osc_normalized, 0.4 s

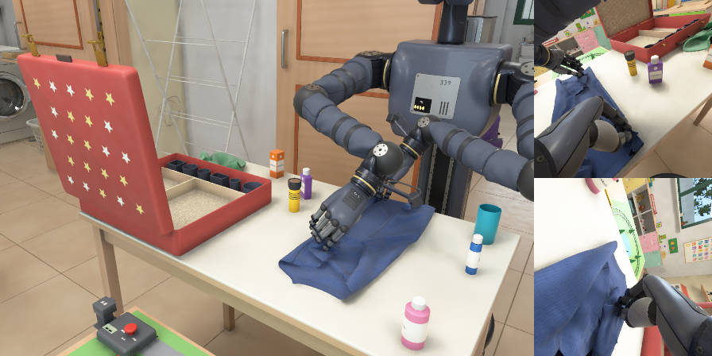R 641 -17 39, 8 -50 -86, 99 17 0, 0, tips 15 42 124, 22 53 126, 2 47 125, -12 47 121, -28 49 109. L 318 -64 34, -7 -33 -94, -98 21 0, 0, tips 16 -38 124, 22 -53 126, 7 -52 125, -13 -47 122, -28 -49 109. Base. Camera 1358 400 533, -72 -58 -38, -63 78 0

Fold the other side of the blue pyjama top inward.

[-0.001, -0.003, -0.010, 0.008, -0.008, -0.002, 1.00, 0.000, 0.000, 0.000, 0.000, 0.000, 0.000, 0.000, 0.000, 0.000, 0.000, 0.000, 0.000, 0.000, 0.000, 0.000, 0.001, 0.000, -0.015, 0.000, 0.000, 0.000, 1.00, 0.000, 0.000, 0.000, 0.000, 0.000, 0.000, 0.000, 0.000, 0.000, 0.000, 0.000, 0.000, 0.000, 0.000, 0.000, 0.000, 0.000, 0.000]
